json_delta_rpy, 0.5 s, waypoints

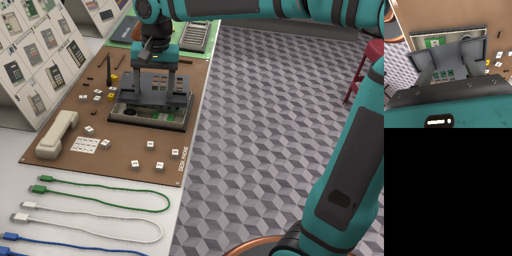R 533 -100 66, 0 -1 -100, 89 46 0, 69. Camera 49 745 635, 33 -75 -57, -89 -45 8

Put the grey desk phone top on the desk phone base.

{"arm": {"position": {"x": -3.9, "y": 20.7, "z": -11.5}, "rotation": {"roll": 0.5, "pitch": 0.3, "yaw": -8.0}, "grip": 0.54}}
